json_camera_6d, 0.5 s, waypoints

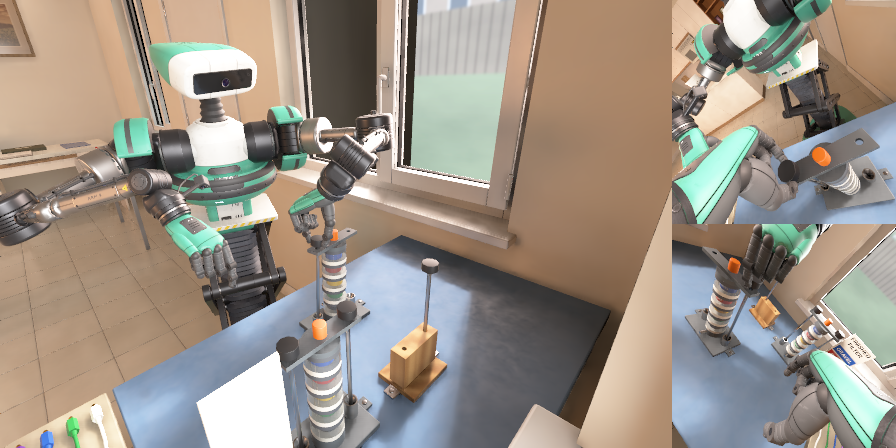R -245 108 690, 5 92 39, 89 14 -44, 49, tips 15 3 124, 15 90 125, 6 44 75, -10 40 66, -22 39 59. L -43 34 738, 4 91 42, 83 20 -51, 15, tips 15 -25 124, 15 -66 125, 7 -45 63, -10 -43 56, -22 -42 51. Base. Camera 583, -5 -91 -41
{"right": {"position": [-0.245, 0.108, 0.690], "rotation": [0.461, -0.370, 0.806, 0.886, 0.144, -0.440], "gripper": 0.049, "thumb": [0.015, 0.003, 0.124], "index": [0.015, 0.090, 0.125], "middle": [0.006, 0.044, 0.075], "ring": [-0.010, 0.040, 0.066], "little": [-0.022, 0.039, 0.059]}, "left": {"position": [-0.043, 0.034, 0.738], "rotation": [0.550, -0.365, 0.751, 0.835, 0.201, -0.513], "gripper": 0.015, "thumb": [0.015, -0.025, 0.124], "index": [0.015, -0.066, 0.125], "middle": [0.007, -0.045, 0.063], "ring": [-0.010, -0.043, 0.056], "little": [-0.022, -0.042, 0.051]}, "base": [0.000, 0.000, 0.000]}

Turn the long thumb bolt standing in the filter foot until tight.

{"right": {"position": [-0.244, 0.108, 0.690], "rotation": [0.461, -0.380, 0.802, 0.886, 0.150, -0.438], "gripper": 0.049, "thumb": [0.015, 0.003, 0.124], "index": [0.015, 0.090, 0.125], "middle": [0.006, 0.044, 0.075], "ring": [-0.010, 0.040, 0.064], "little": [-0.021, 0.039, 0.059]}, "left": {"position": [-0.042, 0.034, 0.738], "rotation": [0.545, -0.360, 0.757, 0.838, 0.194, -0.511], "gripper": 0.020, "thumb": [0.014, -0.021, 0.125], "index": [0.015, -0.069, 0.125], "middle": [0.007, -0.045, 0.063], "ring": [-0.011, -0.044, 0.055], "little": [-0.021, -0.041, 0.051]}, "base": [-0.001, 0.000, 0.000]}
